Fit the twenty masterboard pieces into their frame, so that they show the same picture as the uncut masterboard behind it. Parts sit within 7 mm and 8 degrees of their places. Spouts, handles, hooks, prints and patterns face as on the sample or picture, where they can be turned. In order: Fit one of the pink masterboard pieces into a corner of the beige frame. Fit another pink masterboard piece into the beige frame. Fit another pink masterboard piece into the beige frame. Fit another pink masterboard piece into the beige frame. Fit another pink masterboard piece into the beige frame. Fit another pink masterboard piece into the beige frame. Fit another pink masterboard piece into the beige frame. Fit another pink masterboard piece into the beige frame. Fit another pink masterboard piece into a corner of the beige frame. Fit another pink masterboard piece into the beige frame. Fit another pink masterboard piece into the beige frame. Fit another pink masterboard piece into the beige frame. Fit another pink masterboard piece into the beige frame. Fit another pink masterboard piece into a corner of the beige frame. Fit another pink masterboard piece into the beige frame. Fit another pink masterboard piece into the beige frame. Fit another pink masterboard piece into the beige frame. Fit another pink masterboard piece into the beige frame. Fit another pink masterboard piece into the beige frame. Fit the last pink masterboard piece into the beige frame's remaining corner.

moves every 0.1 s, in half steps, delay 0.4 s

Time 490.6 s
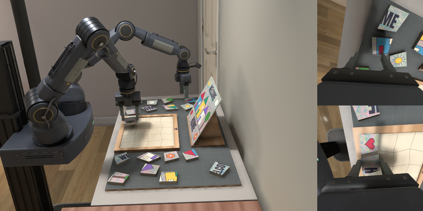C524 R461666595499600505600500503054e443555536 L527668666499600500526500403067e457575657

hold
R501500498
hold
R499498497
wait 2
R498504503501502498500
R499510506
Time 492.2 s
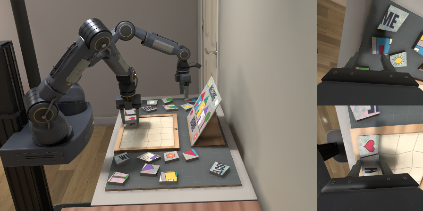C524 R461670596500600505600500501054e444557539 L527668666499600500526500403067e457575657

hold
hold
hold
hold
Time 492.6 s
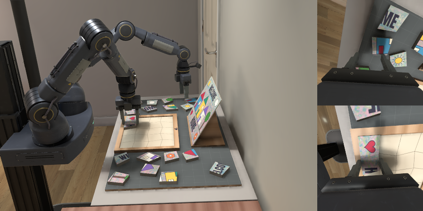C524 R461671596500600505600500501055e445557540 L527668666499600500526500403067e457575657

hold
R499490497
R499482493500502500504
R505474478500508500500
R514468458500518500500
R526472428500532500500
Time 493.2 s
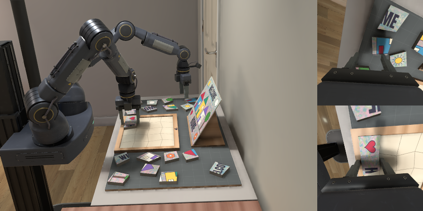C524 R460671596500600505600500501062e445557540 L527668666499600500526500403067e457575657

R535482400498542499500
R542492384498550499500
R544498380499552502500
R544500380499552502500
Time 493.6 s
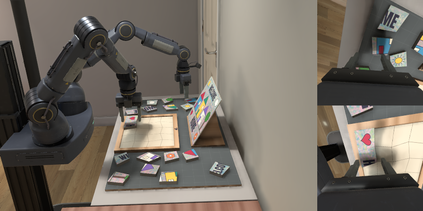C524 R463665590500600505600500491066e442554534 L527668666499600500526500403067e457575657

R546500377497552501500
R545498378497552501500
R544498380497552501500
R545500378497552501500
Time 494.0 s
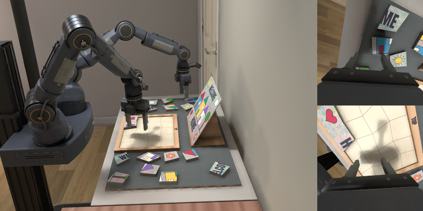C524 R472664565501600504590501455066e435551521 L527668666499600500526500403067e457575657

R545500378497552501500
R545500378499552502500
R543500382499552502500
R543506382499552502500e517530466
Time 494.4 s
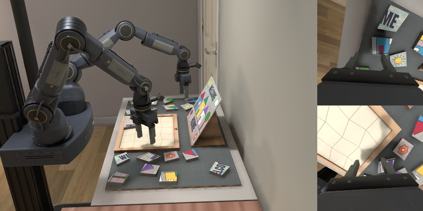C524 R482664538502600502565501424066e431551511 L527668666499600500526500403067e457575657

R542512386497550501500
R535516403498542499500
R528518424500532500500
R515516453500520500500
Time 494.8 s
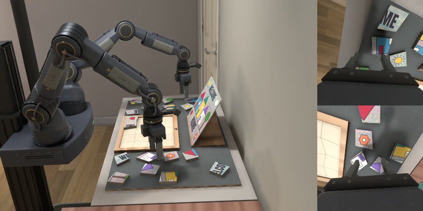C524 R492664512501600501530501405066e431554505 L527668666500600500526500403067e457575657

R507510479498510499500
hold
hold
hold
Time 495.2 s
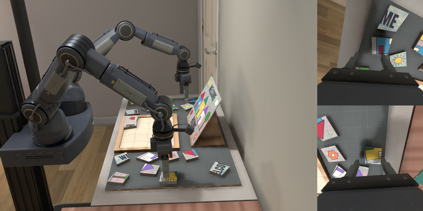C524 R500668492500600501502501400066e436561498 L527668666499600500526500403067e457575657

hold
hold
R499498502
hold
hold
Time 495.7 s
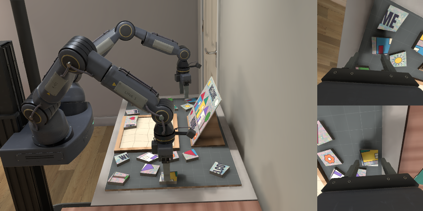C524 R500669491500600500499500400066e438563498 L527668666499600500526500403067e457575657

hold
L503500495
L511500488501498498500
L524500477501496498500
L533498470500496500500
L527500476500496500500
L515500485
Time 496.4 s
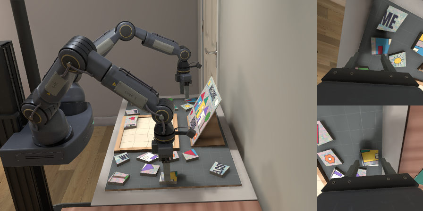C524 R500669491500600500499500400066e438563498 L528668665500600500526500403067e457576657

hold
hold
hold
L499506502
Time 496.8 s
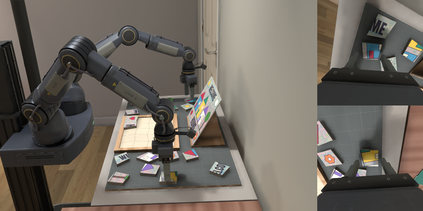C524 R500669491500600500499500400066e438563498 L534669660500600500529500404067e461580653

L499512502
L499518502
L499518502498498499500
L499512502
L497506501500500500500
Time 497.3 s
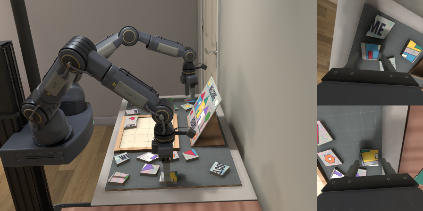C524 R500669491500600500499500400066e438563498 L534669659500600500529500404067e461581653

hold
hold
L497498501500500500497
hold
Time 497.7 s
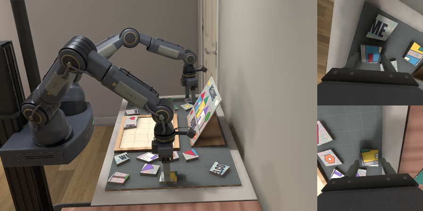C524 R500669491500600500499500400066e438563498 L534673660500600500530500405067e462583653

hold
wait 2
L498498499500500500497
hold
L497498501500500500497
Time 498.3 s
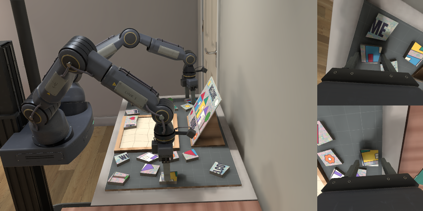C524 R500669491500600500499500400066e438563498 L534673660500600500530500404064e462584653

L499498502
L499498502500500500497
hold
hold
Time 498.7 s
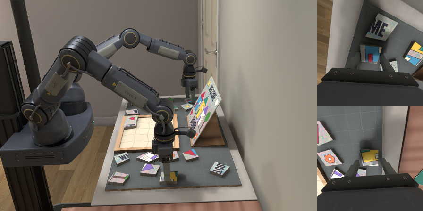C524 R500669491500600500499500400066e438563498 L534673659500600500530500404058e462584653

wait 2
L497490501
L497478498
R497498501 L489466491501502498500
L477458483500504500500
L454460463500508500500
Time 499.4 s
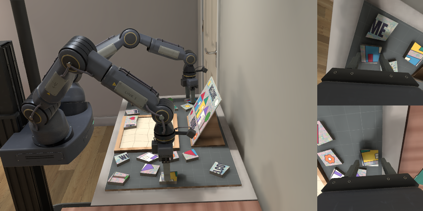C524 R500669491500600500499500400066e438563498 L534673660500600500530500404056e462584653

L432470442500514500500
L416482428500516500500
L406492418500518500500
L404498417500520500500
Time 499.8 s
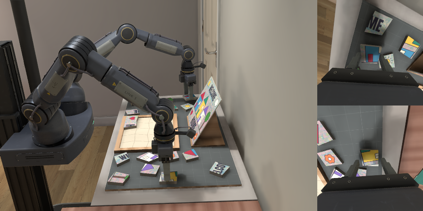C524 R500669491500600500499500400066e438563498 L531665657500600500527500404056e459578653

L401500415499520502500
L400500417499518502500
L401500418499518502500
L402502416499520502500
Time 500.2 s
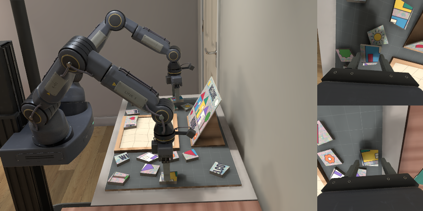C524 R500669491500600500499500400066e438563498 L513663640501600500515500401056e449562648

L408506422500518500500
L419510432500516500500
L436512446499512502500
L462510470499508502500
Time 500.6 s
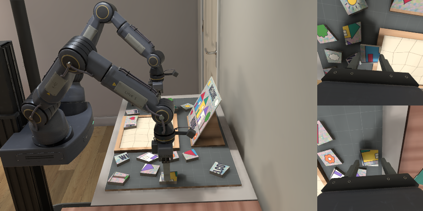C524 R500669491500600500499500400066e438563498 L491663622500600500500500400056e438551643

L480508487
L491504495
hold
hold
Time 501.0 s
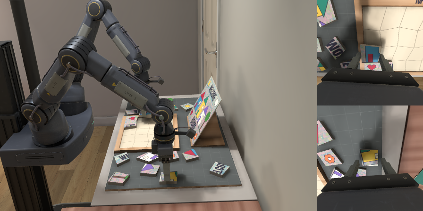C524 R500669491500600500499500400066e438563498 L476665608500600500490500401056e433547637

hold
hold
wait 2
L499500502
hold
